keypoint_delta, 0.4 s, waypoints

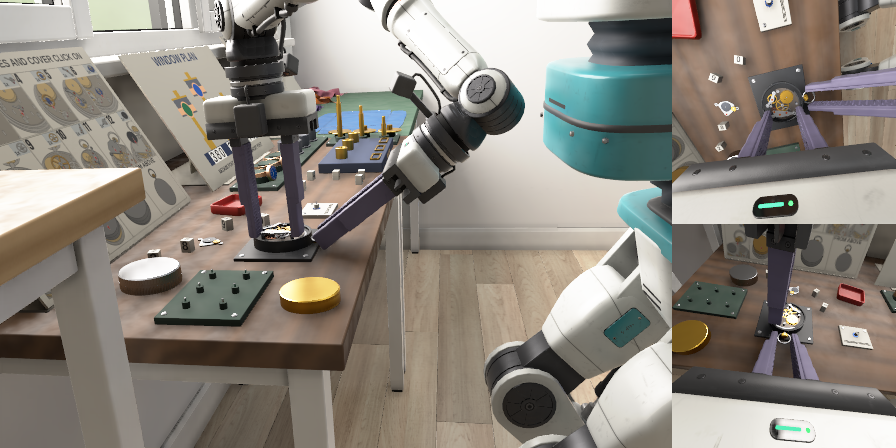R -26 253 749, -78 62 13, 16 0 99, 24. L -91 237 740, 4 100 -2, 97 -4 -24, 45. Base. Camera 272, -2 31 95, 100 6 0

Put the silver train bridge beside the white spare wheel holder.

R500500500502500511498500490 L501481503493500503506499499 B500500500
